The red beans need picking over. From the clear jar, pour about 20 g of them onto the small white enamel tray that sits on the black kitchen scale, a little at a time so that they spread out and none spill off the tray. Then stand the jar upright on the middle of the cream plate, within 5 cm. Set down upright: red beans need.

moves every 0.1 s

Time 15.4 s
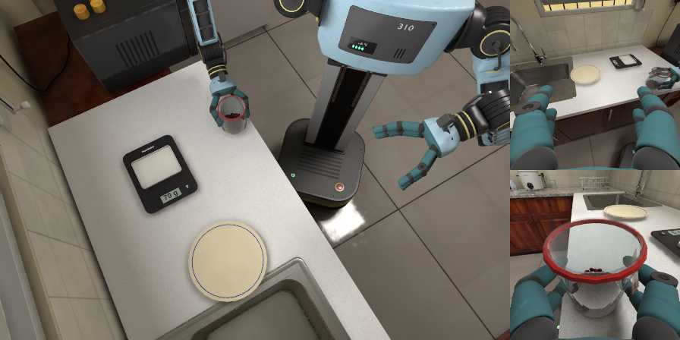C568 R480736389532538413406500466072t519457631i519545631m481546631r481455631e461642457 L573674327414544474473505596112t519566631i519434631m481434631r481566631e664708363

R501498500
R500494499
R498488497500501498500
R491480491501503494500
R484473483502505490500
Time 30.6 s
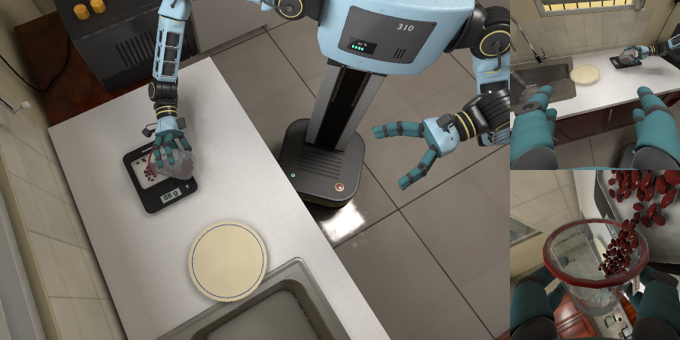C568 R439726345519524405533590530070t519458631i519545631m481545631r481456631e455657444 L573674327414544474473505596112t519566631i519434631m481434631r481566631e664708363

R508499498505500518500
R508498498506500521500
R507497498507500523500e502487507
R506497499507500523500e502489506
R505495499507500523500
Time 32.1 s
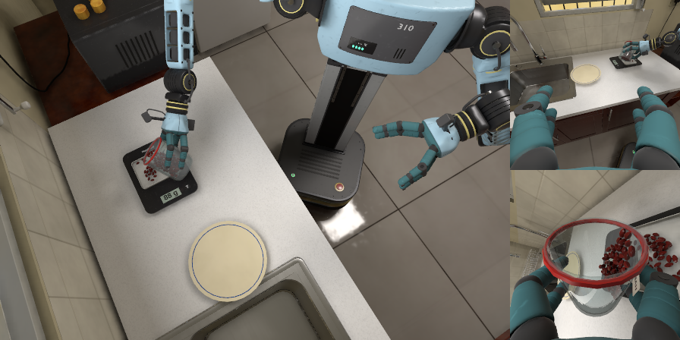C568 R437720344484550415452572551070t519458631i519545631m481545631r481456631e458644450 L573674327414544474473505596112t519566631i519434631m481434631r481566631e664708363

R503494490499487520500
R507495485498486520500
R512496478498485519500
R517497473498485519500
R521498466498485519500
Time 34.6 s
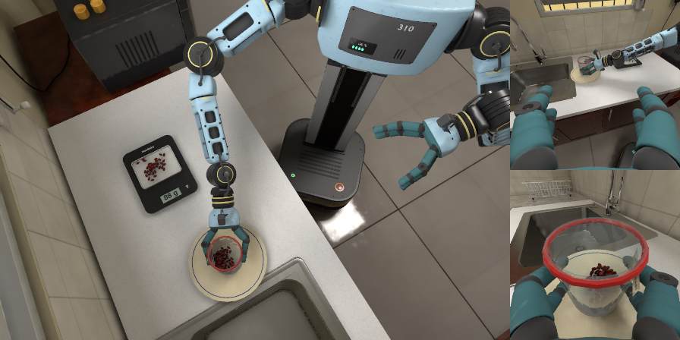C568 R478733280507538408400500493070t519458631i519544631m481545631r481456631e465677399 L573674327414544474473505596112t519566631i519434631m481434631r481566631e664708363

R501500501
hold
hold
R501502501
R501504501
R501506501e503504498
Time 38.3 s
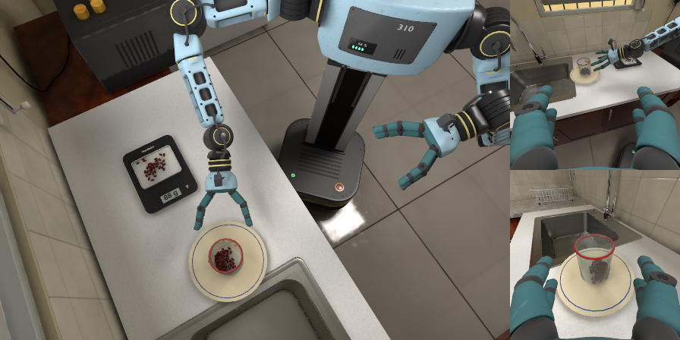C568 R476718300506538408400500493112t519434631i519566631m481566631r481434631e455661416 L573674327414544474474505596112t519566631i519434631m481434631r481566631e664709363

R500470523
R500479515
R501488509500499500500
hold
R501497502
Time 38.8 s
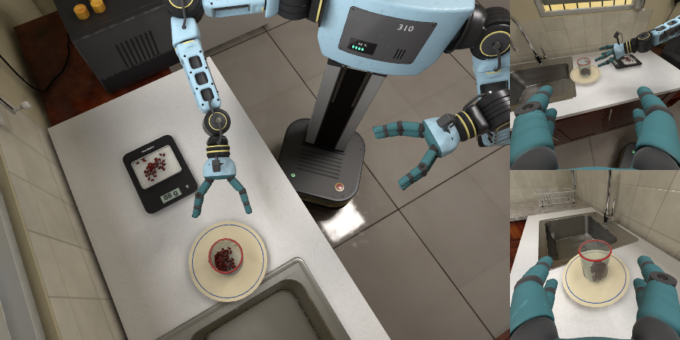C568 R476710306507538408400500493112t519434631i519566631m481566631r481434631e454657424 L573674326414544474473505596112t519566631i519434631m481434631r481566631e664709362

R501498501
hold
hold
hold
hold
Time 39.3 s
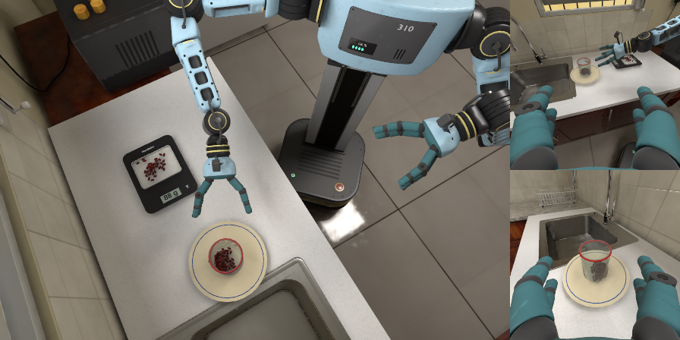C568 R476710306507538408400500493112t519434631i519566631m481566631r481434631e454656424 L573674327414544474473505596112t519566631i519434631m481434631r481566631e664709362

hold
hold
hold
hold
hold
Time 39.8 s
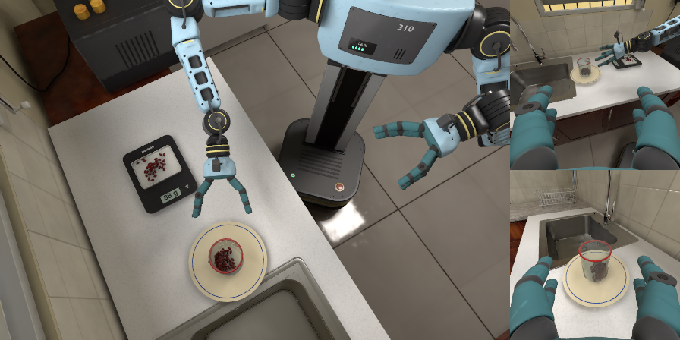C568 R476710306507538408400500493112t519434631i519566631m481566631r481434631e454656424 L573674326414544474473505596112t519566631i519434631m481434631r481566631e664709362

done
